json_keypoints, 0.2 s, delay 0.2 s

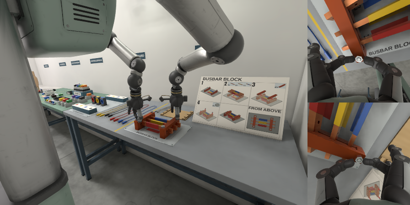R 525 -87 63, 12 8 -99, 84 53 14, 18, tips 0 -19 128, 23 78 145, 0 17 130, -23 78 145. L 384 96 63, 7 13 -99, -44 -88 -15, 18, tips 0 20 129, 23 -94 136, 0 -16 130, -23 -94 136. Base. Camera -135 -450 387, 75 60 -29, 61 -79 -7
{"right": {"points": [510.6, -95.9, 182.0, 508.8, -96.8, 60.5, 540.5, -76.9, 65.8], "thumb": [0.0, -19.0, 128.5], "index": [23.0, 77.7, 145.0], "middle": [0.0, 16.5, 130.4], "ring": [-23.0, 77.7, 144.9]}, "left": {"points": [376.2, 80.7, 181.9, 375.8, 79.3, 60.4, 392.9, 113.3, 66.0], "thumb": [0.0, 20.3, 128.9], "index": [23.0, -94.4, 135.7], "middle": [0.0, -15.8, 130.2], "ring": [-23.0, -93.7, 135.7]}, "base": [0.0, 0.0, 0.000]}

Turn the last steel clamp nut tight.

{"right": {"points": [520.4, -101.9, 182.0, 520.1, -108.5, 59.8, 525.9, -61.2, 66.7], "thumb": [0.0, -24.0, 128.5], "index": [23.0, 100.1, 131.0], "middle": [0.0, 22.0, 130.4], "ring": [-23.0, 99.2, 131.9]}, "left": {"points": [388.6, 80.3, 181.6, 391.9, 74.8, 59.4, 372.4, 118.3, 66.4], "thumb": [0.0, 23.8, 128.9], "index": [23.0, -101.3, 130.3], "middle": [0.0, -22.1, 130.2], "ring": [-23.0, -101.6, 130.3]}, "base": [0.0, 0.1, 0.001]}
